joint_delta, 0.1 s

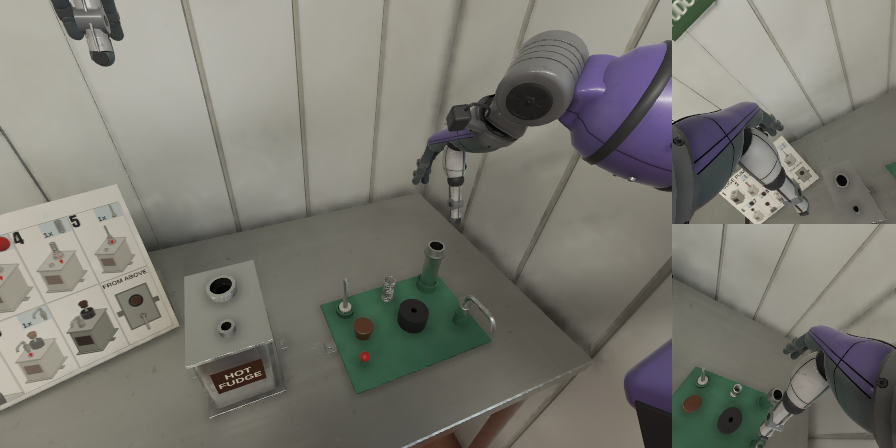R joints 66 86 -43 118 69 -74 48, 429 -380 1134, -2 5 -100, 97 -24 -3, 96, tips 15 -12 123, 24 105 124, 6 106 125, -10 40 66. L joints 120 11 -57 83 64 -114 60, 487 -5 1374, 0 0 -100, -100 0 0, 96, tips 15 12 123, 21 -106 124, 4 -106 125, -13 -107 122. Torso joints 514. Base. Head -27 38. Camera 110 -39 1422, 70 -35 -62, -45 -89 0

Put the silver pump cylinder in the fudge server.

R565462409509450506518500t500500500i499500500r500500500 L501500501499500499500500 B500500500
